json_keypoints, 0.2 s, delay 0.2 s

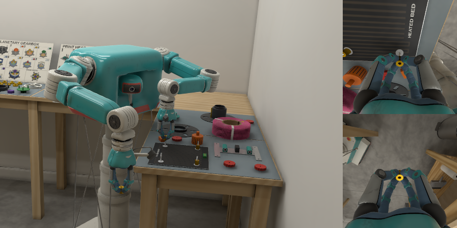R 529 -539 925, 1 0 -100, -8 -100 0, 9, tips 0 -12 123, 11 0 123, 0 11 123, -12 0 123. L 328 -41 912, 0 1 -100, -21 -98 -1, 9, tips 0 11 122, 12 0 123, 0 -11 123, -10 0 123. Base. Camera 1240 -1338 1471, -54 79 -28, 81 58 6
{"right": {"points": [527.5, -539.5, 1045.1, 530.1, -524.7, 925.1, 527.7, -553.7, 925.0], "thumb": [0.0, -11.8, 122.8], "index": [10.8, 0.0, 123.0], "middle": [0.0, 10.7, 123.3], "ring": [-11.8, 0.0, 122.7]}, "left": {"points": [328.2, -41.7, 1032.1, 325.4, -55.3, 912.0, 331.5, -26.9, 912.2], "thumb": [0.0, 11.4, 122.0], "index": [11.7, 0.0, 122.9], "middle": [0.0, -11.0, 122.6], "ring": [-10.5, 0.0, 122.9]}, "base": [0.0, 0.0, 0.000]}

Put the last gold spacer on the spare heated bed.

{"right": {"points": [527.4, -539.6, 1045.1, 529.6, -529.3, 925.2, 528.0, -549.2, 925.1], "thumb": [0.0, 2.2, 114.8], "index": [-9.1, -1.5, 111.1], "middle": [1.0, -10.1, 109.5], "ring": [7.2, -2.0, 110.7]}, "left": {"points": [328.0, -42.0, 1015.9, 326.1, -51.2, 895.9, 330.3, -31.7, 896.0], "thumb": [0.0, -3.4, 113.1], "index": [-12.3, -1.0, 107.7], "middle": [0.5, 11.6, 108.0], "ring": [13.6, 0.0, 106.9]}, "base": [-0.2, 0.0, 0.000]}
